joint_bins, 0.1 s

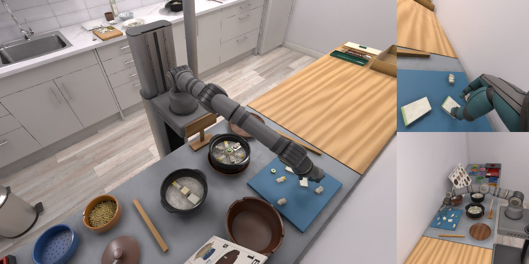R joints 12 73 38 41 -5 48 -40, 673 121 50, -11 14 -98, 77 64 0, 14, tips 12 20 105, 12 58 106, 6 36 62. Torso joints 569. Base. Camera 748 -409 727, -56 40 -72, 62 79 -5

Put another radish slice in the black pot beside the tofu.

128 129 128 130 128 126 127 48 128 127 128 128 130 128 128 128 128 128 128 128 128
